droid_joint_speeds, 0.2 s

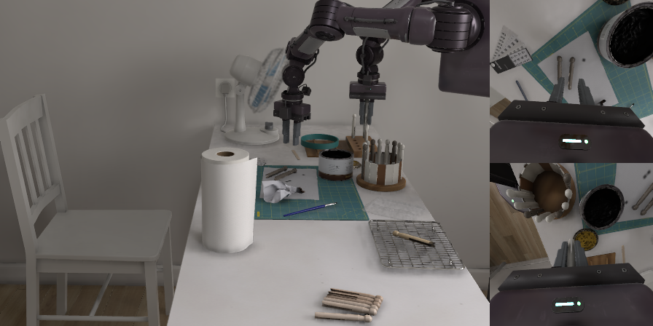R joints 105 20 -117 109 -65 6 57, 414 -58 174, 0 0 -100, 87 49 0, 12. L joints 93 12 -121 63 -63 16 51, 585 108 116, 0 0 -100, -100 6 0, 26. Torso joints 760. Base. Camera -503 1811 687, 57 -76 -31, -80 -60 0

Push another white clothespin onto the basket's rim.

[0.05, -0.65, 0.08, 0.04, 0.10, 0.06, -0.42, 1.00, 0.00, 0.00, 0.00, 0.00, 0.00, 0.00, 0.00, 0.76, -0.001, 0.000, 0.000, 0.00]
